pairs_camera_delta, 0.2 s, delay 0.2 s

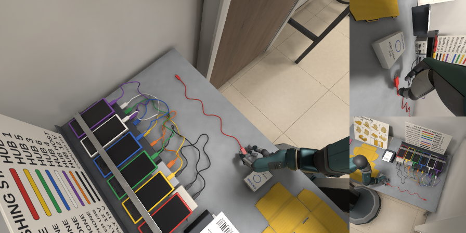R 261 125 667, -33 -33 88, -84 52 -12, 14, tips 15 27 125, 16 67 126, 6 43 75. Base. Camera 719, -5 -31 -95

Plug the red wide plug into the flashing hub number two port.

position x=+2 y=+8 z=+19 rotation rx=+0.2 ry=+0.1 rz=+0.2 grip=-1 thumb thumb_x=+0 thumb_y=+0 thumb_z=+0 index index_x=+0 index_y=+0 index_z=+0 middle middle_x=-1 middle_y=+0 middle_z=+0
